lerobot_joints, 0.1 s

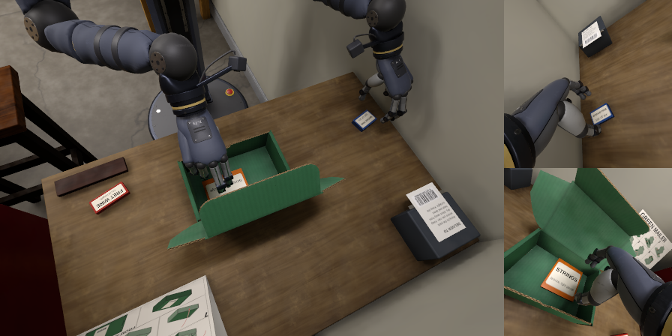R joints 33 9 -42 88 1 -74 41, 610 -43 124, 11 0 -99, 99 3 11, 67, tips 15 6 125, 24 87 125, 6 88 125, -10 40 66, -21 39 60. L joints 12 18 9 92 9 -70 11, 557 397 76, 1 -1 -100, -95 -33 -1, 66, tips 15 -6 124, 24 -87 126, 7 -87 125, -10 -40 66, -21 -39 59. Torso joints 803. Base. Camera 829 -73 631, -35 18 -92, 35 94 5
{"right_j1.pos": 32.7, "right_j2.pos": 9.0, "right_j3.pos": -42.3, "right_j4.pos": 88.2, "right_j5.pos": 0.6, "right_j6.pos": -73.7, "right_j7.pos": 41.4, "right_grip.pos": 69, "right_thumb_x.pos": 15.4, "right_thumb_y.pos": 5.8, "right_thumb_z.pos": 124.5, "right_index_x.pos": 23.6, "right_index_y.pos": 87.4, "right_index_z.pos": 125.3, "right_middle_x.pos": 6.4, "right_middle_y.pos": 87.6, "right_middle_z.pos": 125.5, "right_ring_x.pos": -10.0, "right_ring_y.pos": 40.2, "right_ring_z.pos": 66.2, "right_little_x.pos": -21.4, "right_little_y.pos": 38.9, "right_little_z.pos": 59.7, "left_j1.pos": 11.8, "left_j2.pos": 17.9, "left_j3.pos": 8.9, "left_j4.pos": 92.3, "left_j5.pos": 9.4, "left_j6.pos": -69.8, "left_j7.pos": 11.3, "left_grip.pos": 69, "left_thumb_x.pos": 14.8, "left_thumb_y.pos": -6.1, "left_thumb_z.pos": 124.4, "left_index_x.pos": 24.2, "left_index_y.pos": -87.3, "left_index_z.pos": 125.7, "left_middle_x.pos": 6.8, "left_middle_y.pos": -87.4, "left_middle_z.pos": 125.3, "left_ring_x.pos": -9.6, "left_ring_y.pos": -40.0, "left_ring_z.pos": 66.0, "left_little_x.pos": -21.4, "left_little_y.pos": -39.3, "left_little_z.pos": 59.4, "t1.pos": 803.1, "forward.pos": 0.0, "left.pos": 0.0, "turn_left.pos": 0.0}

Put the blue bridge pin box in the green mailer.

{"right_j1.pos": 30.3, "right_j2.pos": 16.2, "right_j3.pos": -39.4, "right_j4.pos": 93.9, "right_j5.pos": 7.6, "right_j6.pos": -72.6, "right_j7.pos": 36.0, "right_grip.pos": 64, "right_thumb_x.pos": 15.4, "right_thumb_y.pos": 9.5, "right_thumb_z.pos": 124.5, "right_index_x.pos": 23.6, "right_index_y.pos": 84.8, "right_index_z.pos": 125.3, "right_middle_x.pos": 6.4, "right_middle_y.pos": 86.0, "right_middle_z.pos": 125.5, "right_ring_x.pos": -10.0, "right_ring_y.pos": 40.2, "right_ring_z.pos": 65.6, "right_little_x.pos": -21.2, "right_little_y.pos": 38.9, "right_little_z.pos": 59.7, "left_j1.pos": 11.2, "left_j2.pos": 17.0, "left_j3.pos": 8.3, "left_j4.pos": 89.5, "left_j5.pos": 8.4, "left_j6.pos": -66.3, "left_j7.pos": 11.5, "left_grip.pos": 69, "left_thumb_x.pos": 14.9, "left_thumb_y.pos": -6.3, "left_thumb_z.pos": 124.4, "left_index_x.pos": 24.2, "left_index_y.pos": -87.5, "left_index_z.pos": 125.7, "left_middle_x.pos": 6.7, "left_middle_y.pos": -87.6, "left_middle_z.pos": 125.3, "left_ring_x.pos": -9.6, "left_ring_y.pos": -40.1, "left_ring_z.pos": 65.5, "left_little_x.pos": -21.3, "left_little_y.pos": -39.3, "left_little_z.pos": 59.4, "t1.pos": 803.0, "forward.pos": 0.0, "left.pos": 0.0, "turn_left.pos": 0.0}
